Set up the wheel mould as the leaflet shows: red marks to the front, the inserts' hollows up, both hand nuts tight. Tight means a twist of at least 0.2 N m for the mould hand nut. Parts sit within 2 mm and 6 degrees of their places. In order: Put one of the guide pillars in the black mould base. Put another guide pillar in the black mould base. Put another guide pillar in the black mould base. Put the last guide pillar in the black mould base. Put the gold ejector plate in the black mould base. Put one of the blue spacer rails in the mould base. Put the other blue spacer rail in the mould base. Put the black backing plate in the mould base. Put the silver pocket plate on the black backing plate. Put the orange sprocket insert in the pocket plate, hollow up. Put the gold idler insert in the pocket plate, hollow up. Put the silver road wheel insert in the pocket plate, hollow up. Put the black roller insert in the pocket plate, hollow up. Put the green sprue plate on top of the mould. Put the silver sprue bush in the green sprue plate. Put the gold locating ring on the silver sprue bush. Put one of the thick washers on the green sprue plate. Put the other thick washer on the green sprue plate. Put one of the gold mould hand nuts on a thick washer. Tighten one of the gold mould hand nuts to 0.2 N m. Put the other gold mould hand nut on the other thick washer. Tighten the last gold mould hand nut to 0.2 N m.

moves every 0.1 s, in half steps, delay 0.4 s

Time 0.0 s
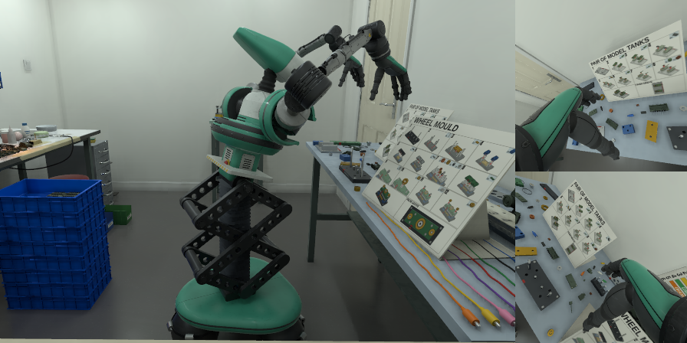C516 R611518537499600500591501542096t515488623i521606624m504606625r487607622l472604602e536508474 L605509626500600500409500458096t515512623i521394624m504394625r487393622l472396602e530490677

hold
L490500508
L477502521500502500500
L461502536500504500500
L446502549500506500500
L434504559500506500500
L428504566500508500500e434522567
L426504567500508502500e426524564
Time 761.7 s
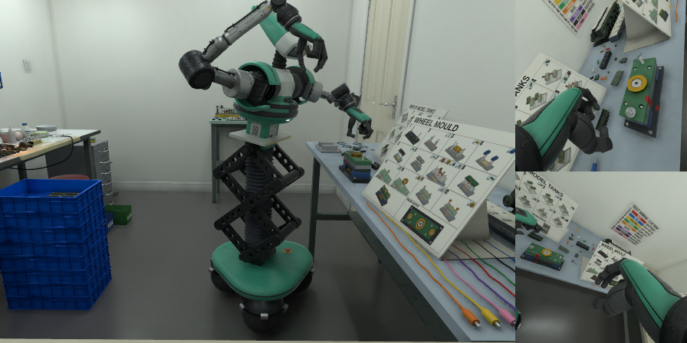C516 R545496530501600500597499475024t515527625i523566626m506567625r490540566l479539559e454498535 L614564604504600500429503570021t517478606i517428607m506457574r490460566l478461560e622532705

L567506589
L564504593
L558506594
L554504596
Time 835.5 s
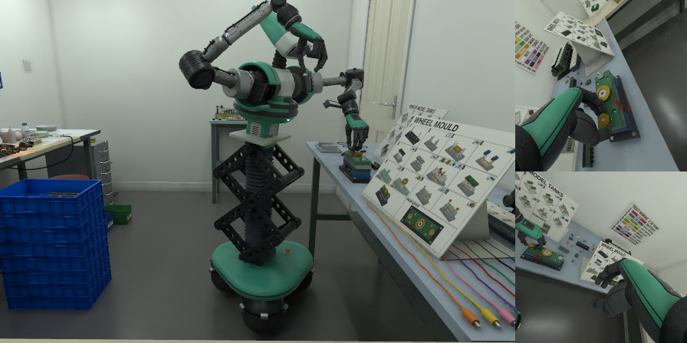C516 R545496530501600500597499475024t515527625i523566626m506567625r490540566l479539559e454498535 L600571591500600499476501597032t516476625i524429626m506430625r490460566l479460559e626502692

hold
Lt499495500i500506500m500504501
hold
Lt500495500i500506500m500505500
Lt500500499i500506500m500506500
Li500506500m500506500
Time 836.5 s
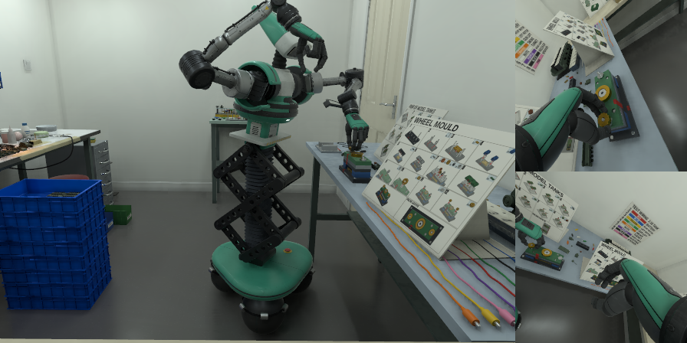C516 R545496530501600500597499475024t515527625i523566626m506567625r490540566l479539559e454498535 L600571591499600499476501597023t515474624i524436626m506436626r490460566l479460559e625502693

Lr500500497
Lt504472489i498515494m499513494r500500497l501499498
Lt504473490i498515495m500510496r500500497l500500498
Lt505470488i498517494m501512495r500500497l500500498
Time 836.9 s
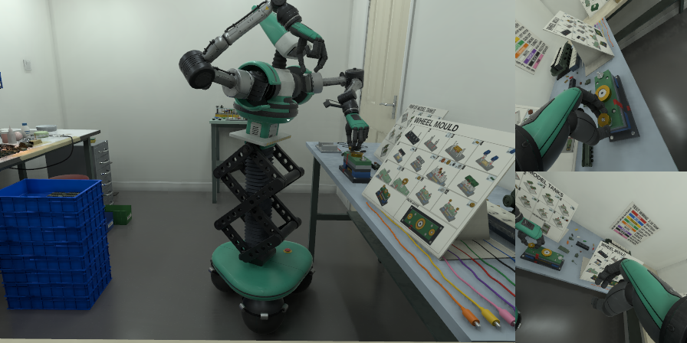C516 R545496530501600500597499475024t515527625i523566626m506567625r490540566l479539559e454498535 L600571591499600499476500597019t514471624i523437625m506437625r490460564l478460558e625502693

Lt505467486i497519493m500513494r500500497l500500498
Lt505465485m500515493l500499498
L499498498500508500500r500499498l500499498
L499498498502524499500r500499498l500499498
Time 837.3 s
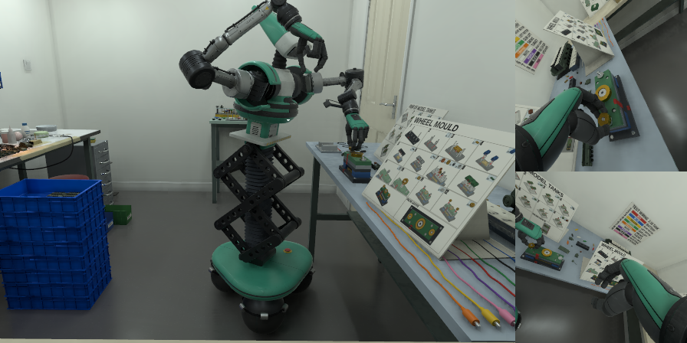C516 R545496530501600500597499475024t515527625i523566626m506567625r490540566l479539559e454498535 L600571591499600499476500597018t514471624i524437625m505438624r490460561l479460555e625502693

L499498498502540499500
L499498498500554500500
L498498501500560500500t505468487i497517494m500512495r499499499l500499499
L498498501500562500500t506465485i497519493m500514494
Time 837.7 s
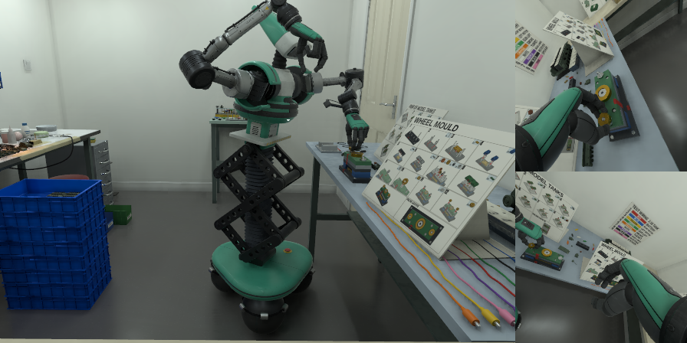C516 R545496530501600500597499475024t515527625i523566626m506567625r490540566l479539559e454498535 L601571591499600500481500598018t514471624i524437625m506439624r490460558l478459552e625502693

L498500501500564500500m500514493r499498499
L497500499500564500500
L496498500500560500500
L496498502500554500500
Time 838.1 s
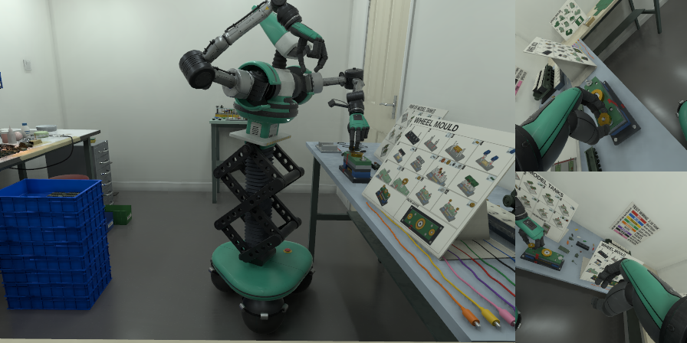C516 R545496530501600500597499475024t515527625i523566626m506567625r490540566l479539559e454498535 L601571591500600500520500598018t514470624i524436625m506438625r490459556l478458551e626503694

L496498502500538500500e501512477
hold
L496498502500504500500
hold
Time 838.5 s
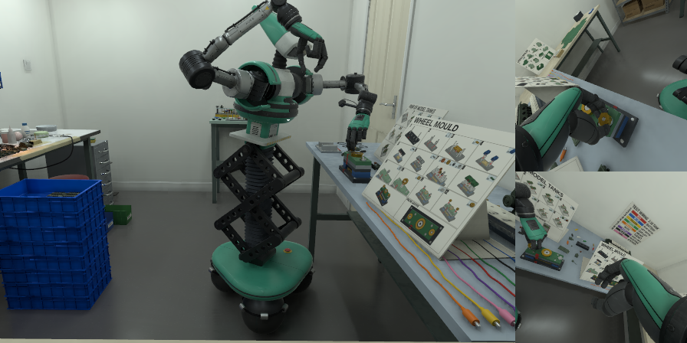C516 R545496530501600500597500475024t515527625i523566626m506567625r490540566l479539559e454498535 L601571591500600500561500579018t515471624i525437625m506438625r490457556l478458551e626510690

hold
hold
hold
hold
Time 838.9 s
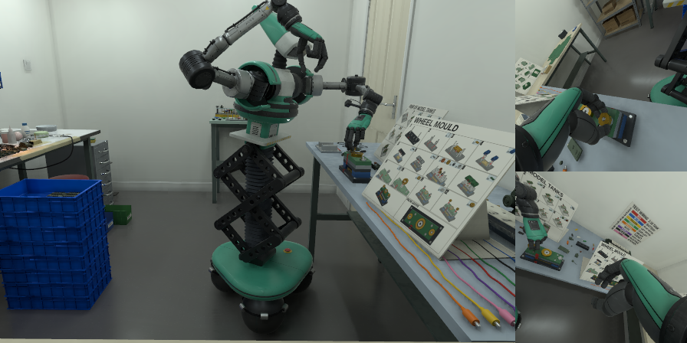C516 R545496530501600500597500475024t515527625i523566626m506567625r490540566l479539559e454498535 L601571591500600500570501571018t515471624i525437625m506438625r490457556l478458551e626511689

L496498502502520499500
L496498502502540499500
L496500502502550499500
L496498502499550498500
L496498505499532498500
L496498505502512499500
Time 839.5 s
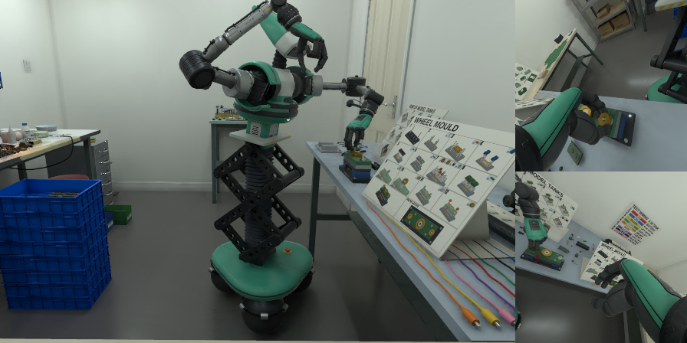C516 R545496530501600500597500475024t515527625i523566626m506567625r490540566l479539559e454498535 L601571591500600500580500561018t515471624i524437625m506439625r490457556l478458551e626512685

hold
hold
hold
hold
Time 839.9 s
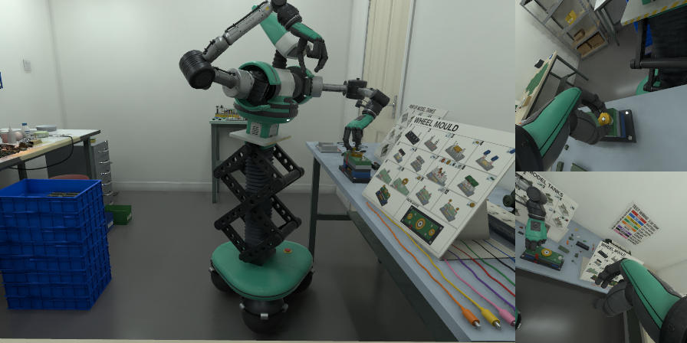C516 R545496530501600500597500475024t515527625i523566626m506567625r490540566l479539559e454498535 L601571591500600499592500540018t515471624i524437625m506439624r490457556l478458551e626515680

hold
L497500504502520499500e498494483
L497500504501540497500
L496498505501550497500
L496498505502550499500t504465484i496520492m499513494
L497498504502534499500
hold
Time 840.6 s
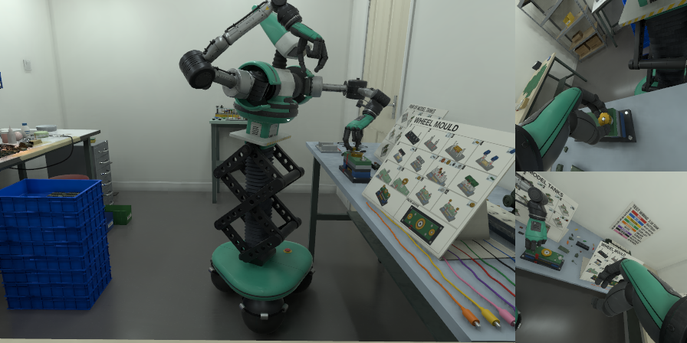C516 R545496530501600500597500475024t515527625i523566626m506567625r490540566l479539559e454498535 L601571591500600500595500531018t515471624i525437625m506439624r490457556l478458551e625514676

hold
hold
Lt500465484
hold
